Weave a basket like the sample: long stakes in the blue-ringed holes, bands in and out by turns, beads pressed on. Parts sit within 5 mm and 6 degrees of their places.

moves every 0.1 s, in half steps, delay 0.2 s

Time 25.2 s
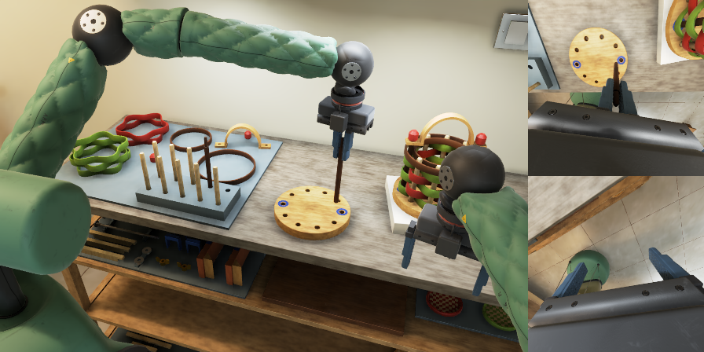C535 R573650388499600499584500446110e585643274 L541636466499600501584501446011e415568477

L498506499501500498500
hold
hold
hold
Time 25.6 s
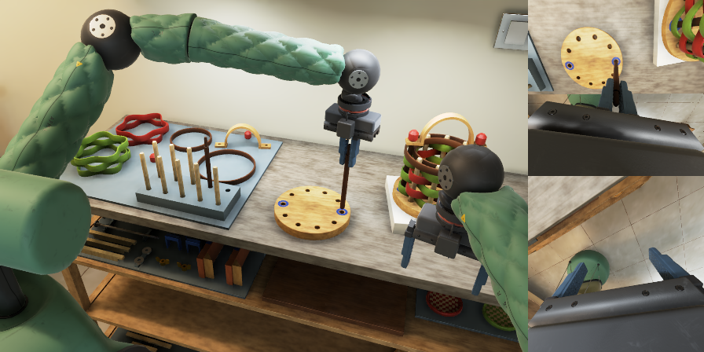C535 R573649388499600499584500446110e585643274 L544639465500600500584500446011e418569476

hold
L496496500
hold
hold
hold
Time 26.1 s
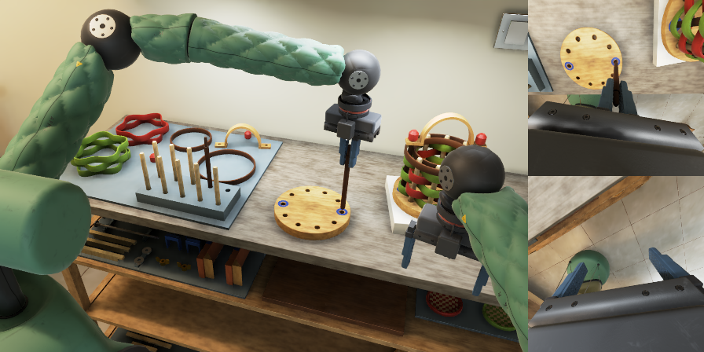C535 R573650388499600499584500446110e585643274 L544639465500600500584500446011e418569476

hold
hold
L498496499
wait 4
L497498501504500498500
L497500501
L496502500
L496506500
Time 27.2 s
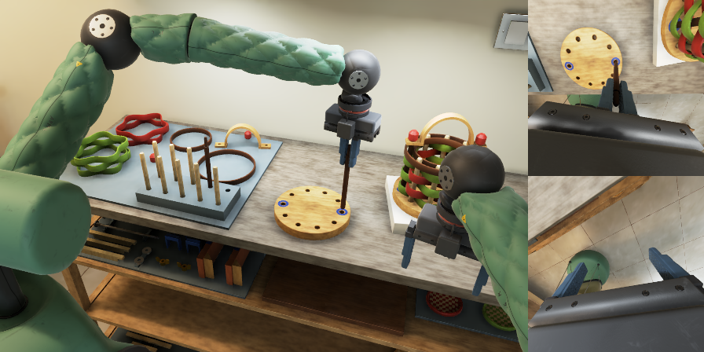C535 R573650388499600499584500446110e585643274 L544639465500600501584500446011e418569476

L496508500
L497508501
L498506499
L498506499
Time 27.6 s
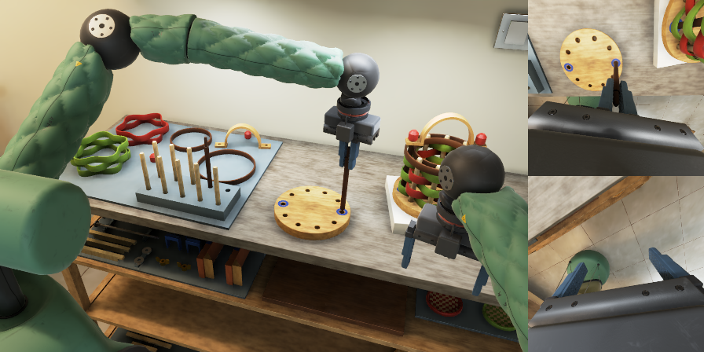C535 R573650388499600499584500446110e585643274 L544641465501600502584500446011e417569477

L497508498
L496508500
L497508501
L497506501
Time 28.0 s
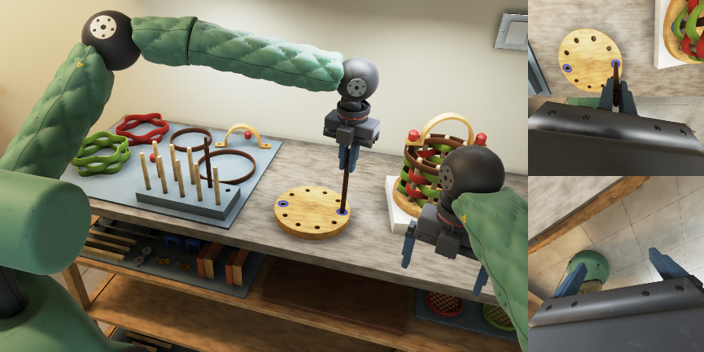C535 R573650388499600499584500446110e585643274 L544643465501600502584500446011e418570477

L497508501
L497508498e517508496
L497508498
L497504498
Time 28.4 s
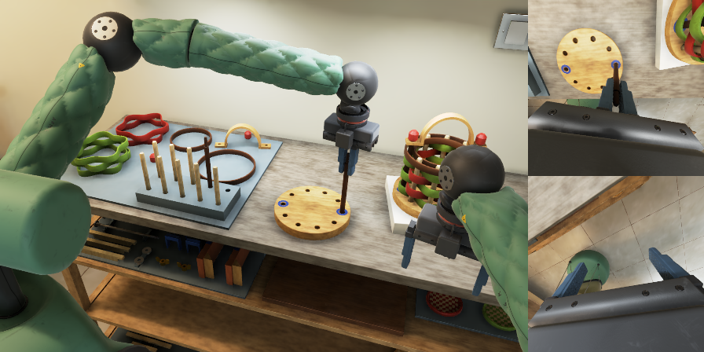C535 R573650388499600499584500446110e585643274 L544645465501600502584500446011e418571478

L497504501
L497502501500500500517
hold
hold
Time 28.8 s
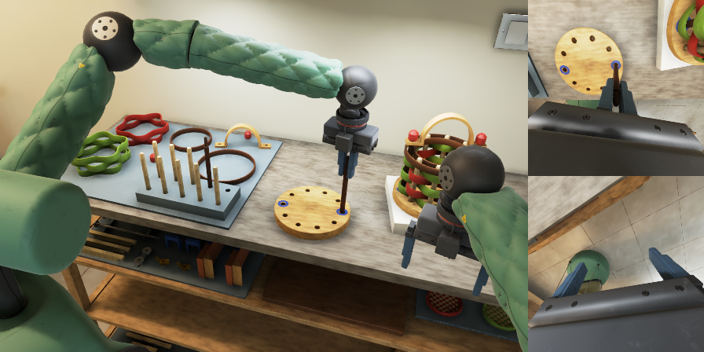C535 R573649388499600499584500446110e585643274 L544647465501600502584500446011e418571477

hold
hold
hold
L498480499
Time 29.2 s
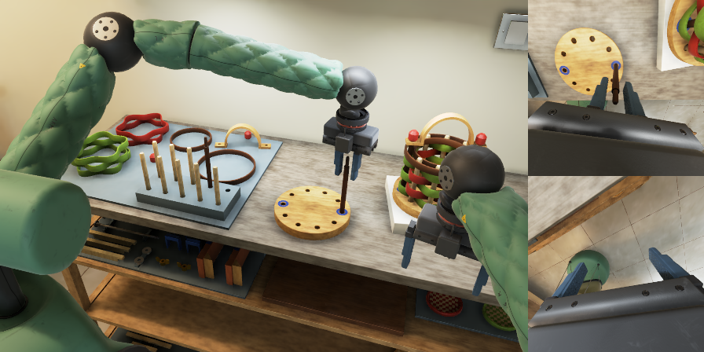C535 R573650388499600499584500446110e585643274 L544647465501600502584500446028e418571477

L498460499
L496426500e505488484
L494404501e504482479
L490398501e499480480
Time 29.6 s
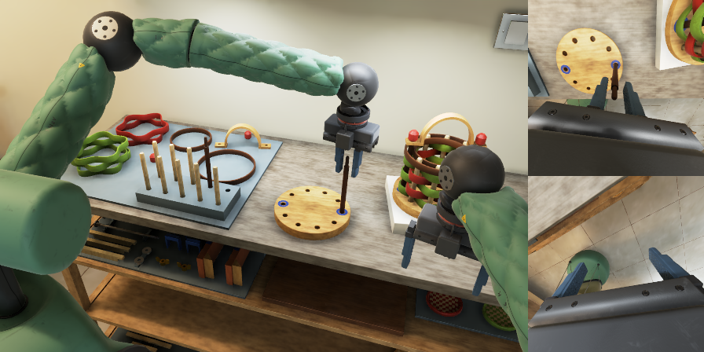C535 R573650388499600499584500446110e585643274 L544644465501600502584500446028e418570477

L479416503500498500500e493486488
L454446513500496500500e472486503
L429472521500494500506e450488518
L405490529500492500500e428488530
